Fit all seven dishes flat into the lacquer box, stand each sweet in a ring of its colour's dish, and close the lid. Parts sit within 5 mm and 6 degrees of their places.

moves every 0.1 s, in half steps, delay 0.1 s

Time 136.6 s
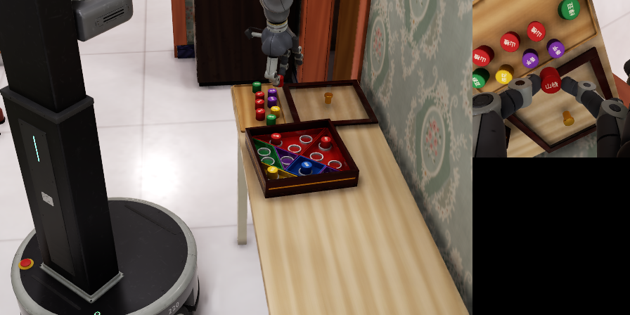C537 R536761692508599513546485587024t500475676i530598675m500522678r470595676e491604665

R532500393499532502500
R534500394500532500500
R532500393500532500500
R532500390500532500500
R532500393498530499500
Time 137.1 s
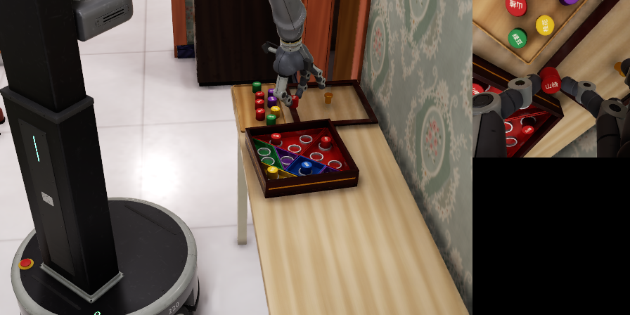C537 R545761662510599511571485569024t500475676i530595676m500522678r470595676e493604647

R530502403498528499500
R525504419500524500500
R515510446500516500500e506516480
R508516472498508499500e506516494
R503512492e504512500
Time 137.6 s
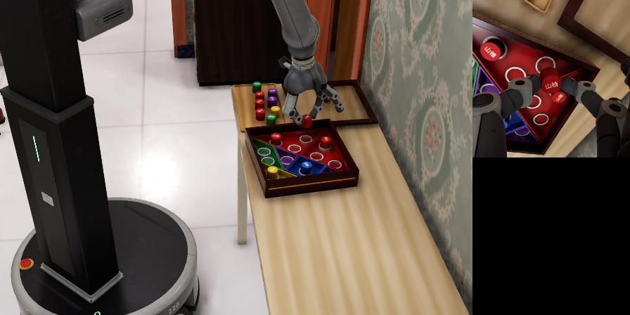C537 R551763641512599508584485552024t500475676i530595676m500522678r470595676e494608636

R501504498e502504501
Re501500503
hold
hold
hold
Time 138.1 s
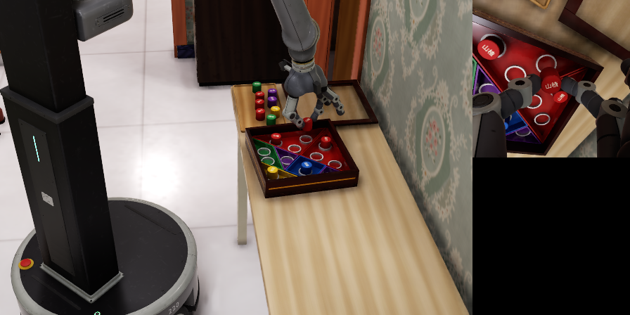C537 R552764640513599507584485552024t500475676i530595676m500522678r470595676e494609636

hold
R500510500
R500522500502500501500
R500530500
R500532500
R499530502
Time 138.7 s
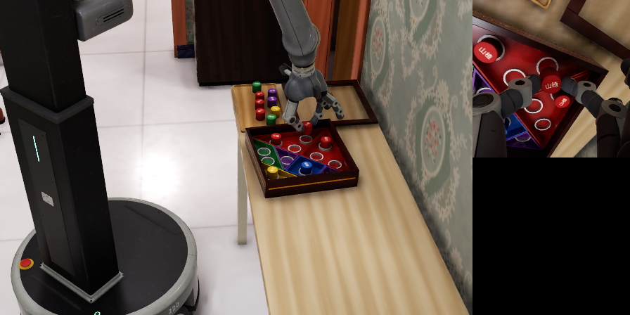C537 R552768640512599508584485552024t500475676i530595676m500522678r470595676e495613635

R500526500
R500520500
R502512501
hold
hold
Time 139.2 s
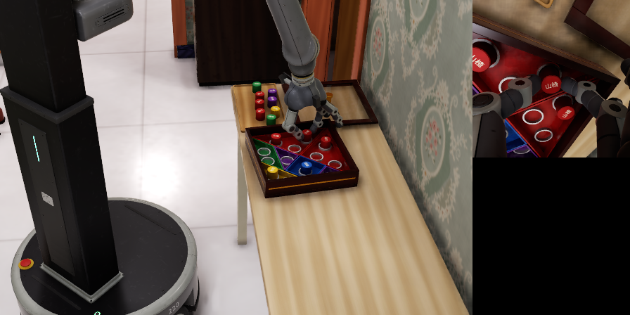C537 R552774640512599508584485552024t500475676i530595676m500522678r470595676e497619635

hold
R498500499t500505499m500493498
R498498499t500501500m500499500
Rt500498500m500501500
Rt500497500m500503500
R500500500t500496500m500503500
Rt500496500m500504500
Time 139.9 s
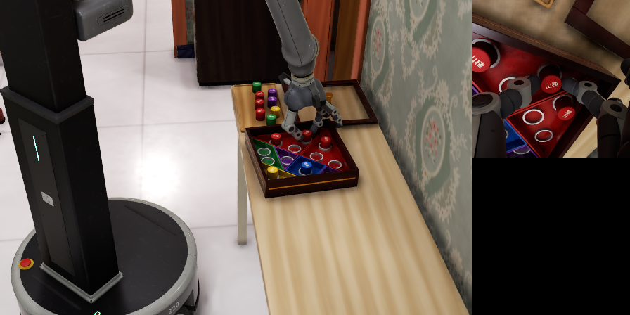C537 R552774640512599508584485552028t500473676i530595676m500524678r470595676e497618634

Ri500507497r500507497
Ri500518490r500517491
R499498502i500520488r500517491
R499490502i500518488r500516490
R497478508500504500500i500513490r500514490
